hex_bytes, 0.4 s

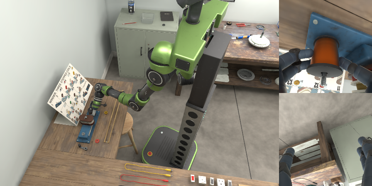R 359 1327 1489, 4 91 40, -92 -13 38, 126, tips 0 -75 146, 12 74 147, -12 74 147. L -389 1347 966, -47 88 -3, 12 3 -99, 41, tips 0 30 130, 12 -29 131, -12 -28 131. Base. Camera 2175, 0 76 65, 100 1 0

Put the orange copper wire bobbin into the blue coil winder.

80080080080080080000080080080080080080080080080080280880B800800800A428008D884480071F85E80074B839800800800
